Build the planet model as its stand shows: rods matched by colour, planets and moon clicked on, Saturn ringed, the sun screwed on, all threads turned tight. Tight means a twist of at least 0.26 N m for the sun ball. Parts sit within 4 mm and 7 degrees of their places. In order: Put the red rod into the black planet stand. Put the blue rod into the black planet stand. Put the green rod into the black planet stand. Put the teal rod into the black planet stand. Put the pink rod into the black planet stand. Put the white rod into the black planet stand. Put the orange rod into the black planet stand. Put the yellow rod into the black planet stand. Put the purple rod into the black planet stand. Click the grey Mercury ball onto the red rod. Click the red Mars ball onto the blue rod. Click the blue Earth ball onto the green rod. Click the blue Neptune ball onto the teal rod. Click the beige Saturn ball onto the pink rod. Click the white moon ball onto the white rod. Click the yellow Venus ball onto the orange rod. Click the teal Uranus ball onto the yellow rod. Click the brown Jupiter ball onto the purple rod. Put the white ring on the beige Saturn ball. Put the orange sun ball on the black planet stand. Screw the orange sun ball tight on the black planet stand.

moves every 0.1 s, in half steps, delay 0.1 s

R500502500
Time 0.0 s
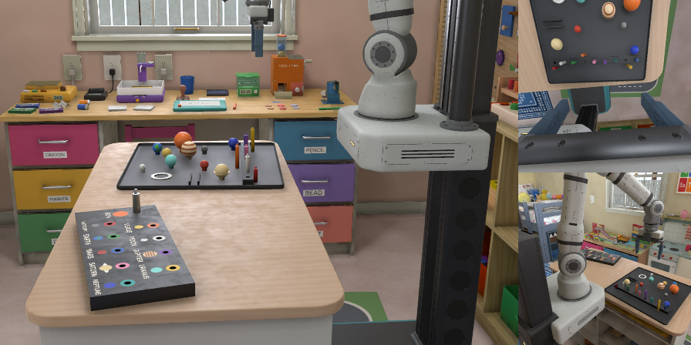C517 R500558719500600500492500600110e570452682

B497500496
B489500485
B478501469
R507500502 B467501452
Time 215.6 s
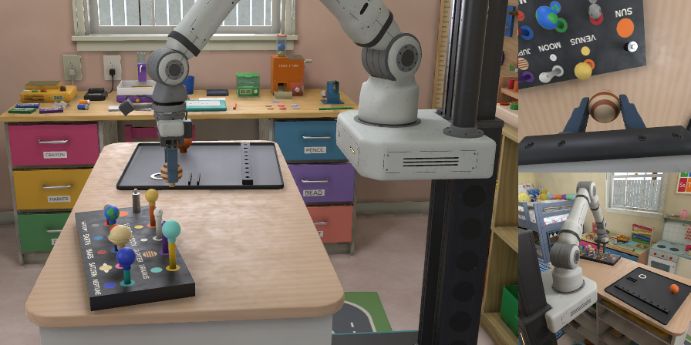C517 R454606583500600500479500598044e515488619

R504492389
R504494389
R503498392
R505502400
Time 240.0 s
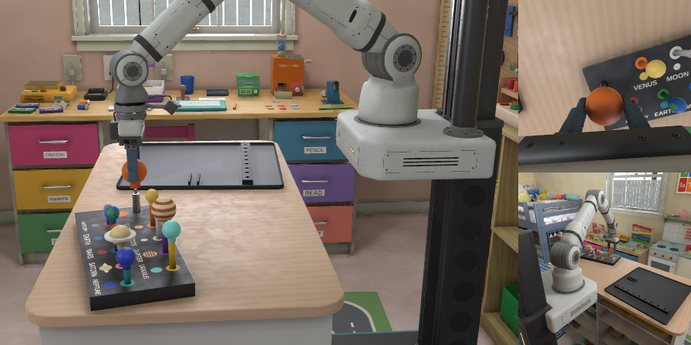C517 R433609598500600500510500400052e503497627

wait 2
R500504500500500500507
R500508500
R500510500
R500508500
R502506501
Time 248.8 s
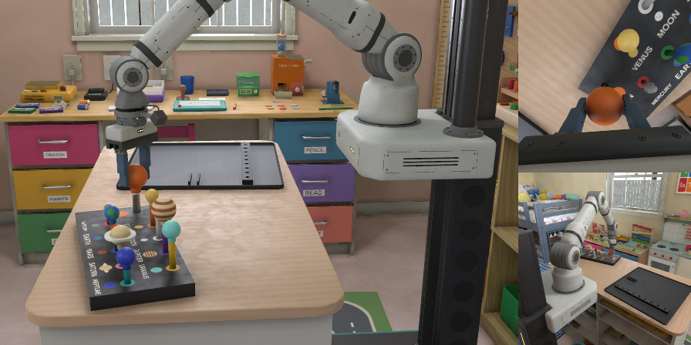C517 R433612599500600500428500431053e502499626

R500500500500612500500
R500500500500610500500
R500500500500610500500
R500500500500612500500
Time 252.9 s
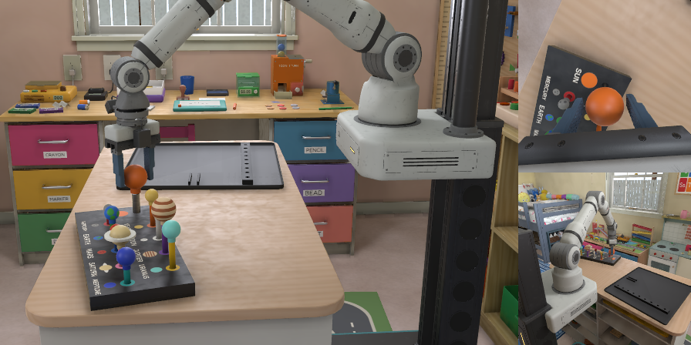C517 R433613599500600500556500583065e502499626

R500502500500392500500
R502502499500392500500
R502502499502392499500
R500502500502390499500
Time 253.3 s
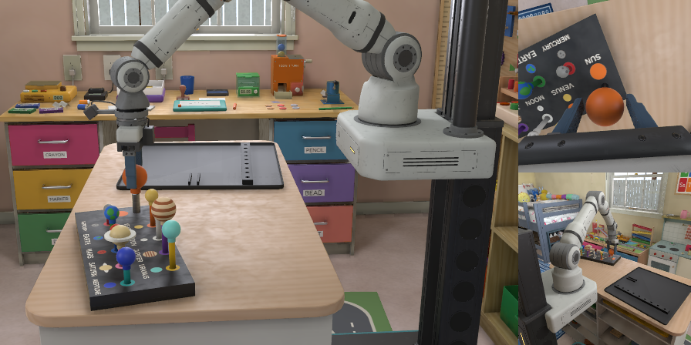C517 R433613598500600500471500596065e502499626

R500502500500390500500
R501502502500392500500
R501500502500392500500
R500500500500392500500
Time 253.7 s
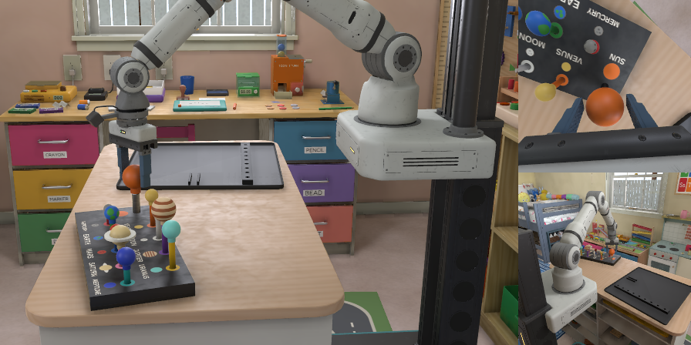C517 R433613599500600500416500554065e502499626

R500502500500392500500
R500502500500390500500
R500502500500390500500
R500502500500392500500
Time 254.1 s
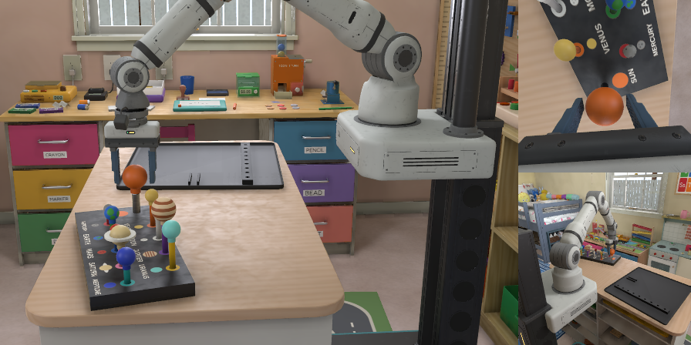C517 R433612599500600500405500468065e502499626

R502502499500392500500
R502502499500392500500
R500502500500392500500
R500502500500392500500
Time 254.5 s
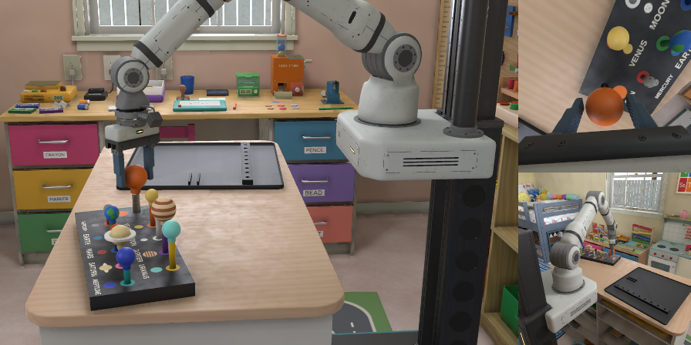C517 R433612599500600500456500410065e502499626

R500502500500396500497
R500502500500420500500
R500502500500448500500
R500502500500476500497
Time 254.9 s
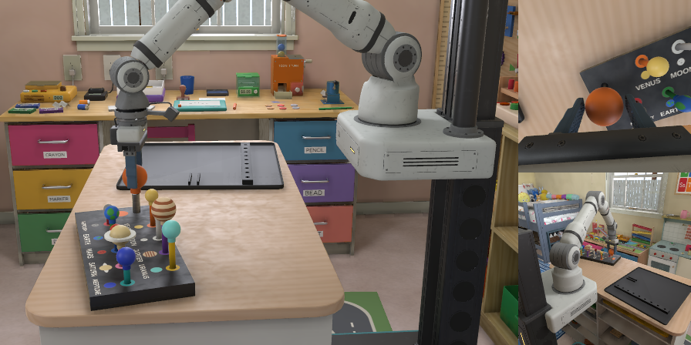C517 R433613599500600500511500401062e502499626

hold
R500502500500502500497
R500502500500506500500
R500502500500518500497
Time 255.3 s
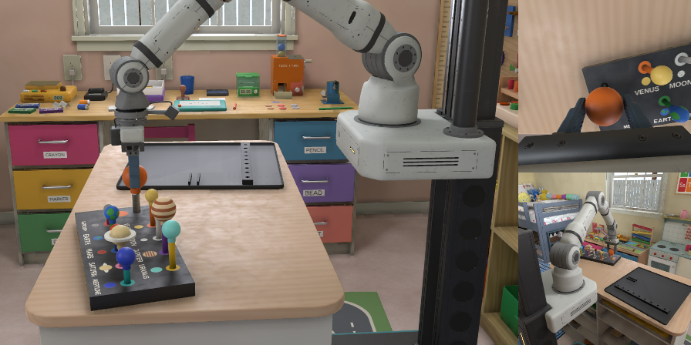C517 R433613598500600500516500401056e502499626

R502502501500534500500
R502500499500566500497
R502500499500594500500
R502500499500610500500
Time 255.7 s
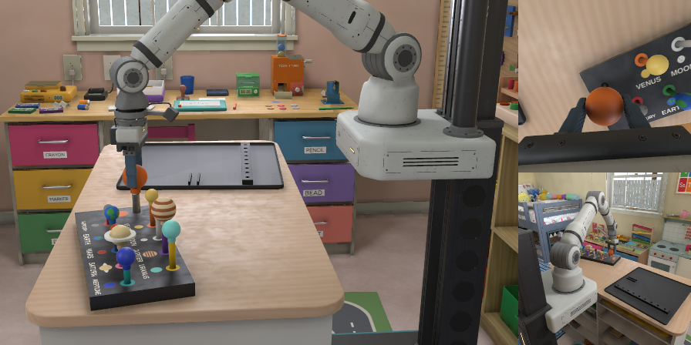C517 R433613599500600500481500402053e502499626

R502500499500612500500
R502500499500612500500
R502500499500610500500
R502500499500610500500
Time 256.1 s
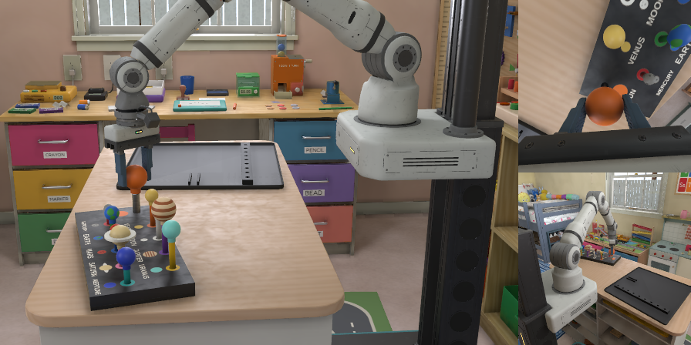C517 R433613599500600500410500455053e502499626

R501500498500612500500
R499500498500612500500
R499500498500612500500
R499500498500612500500
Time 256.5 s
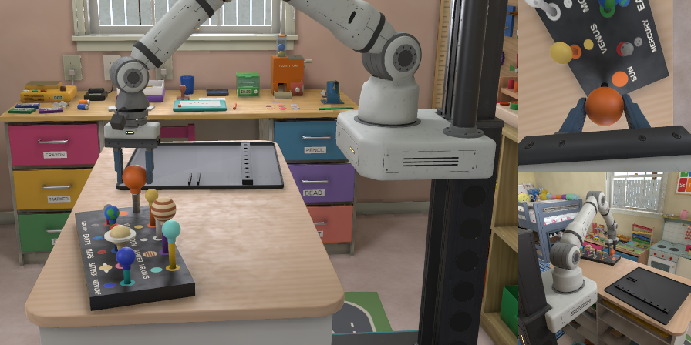C517 R433613599500600500406500535053e502499626

R499500498500610500500
R499500498501610502500
R499500498501612502500
R500500500500612500500
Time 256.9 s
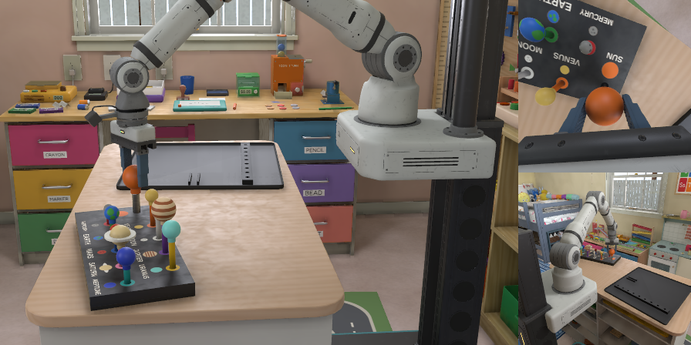C517 R433613599500600500452500588053e502499626

R500500500500610500500
R500500500500610500500
R500500500500612500500
R500500500500612500500
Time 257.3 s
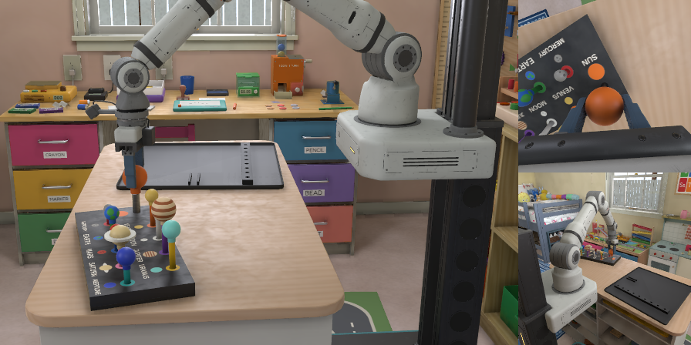C517 R433613599500600500531500595053e502499626

R500500500500612500500
R500500500500612500500
R500500500500610500500
R500500500500610500500
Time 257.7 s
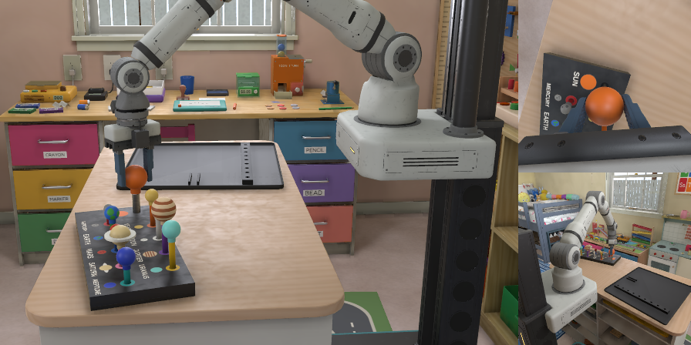C517 R433613598500600500591500543053e502499626

R500500500500612500500
R501500502500612500500
R501500502500610500500
R501500502500610500500
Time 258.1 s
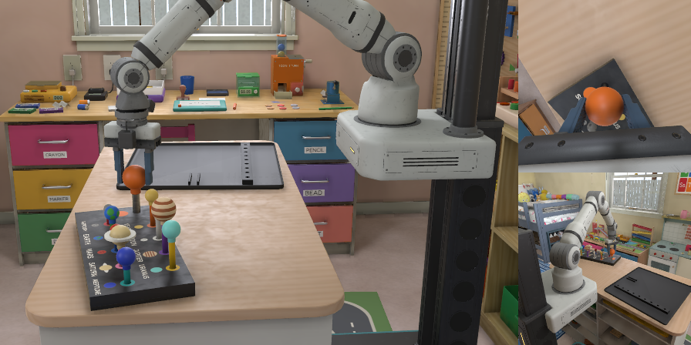C517 R433613598500600500593500464053e502499626

R501500502500604500500
R500500500500566500500
R502500499500526500500
hold
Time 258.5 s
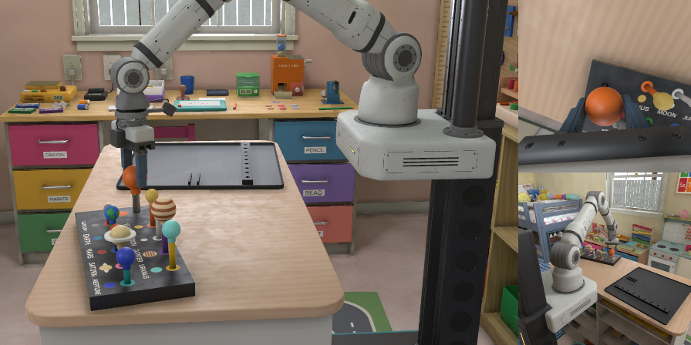C517 R433613599500600500556500417053e502499626

hold
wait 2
R502500499500498500512
R502502499500496500500
R502502499500484500500
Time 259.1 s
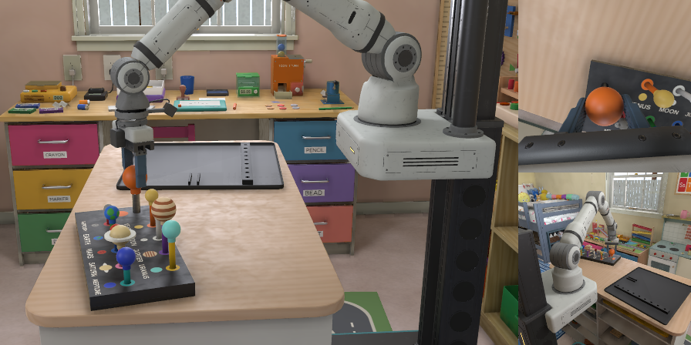C517 R433613598500600500557500418062e502499626

R501502502499466498500
R501502502499436498500
R500502500500408500500
R500502500501394502500
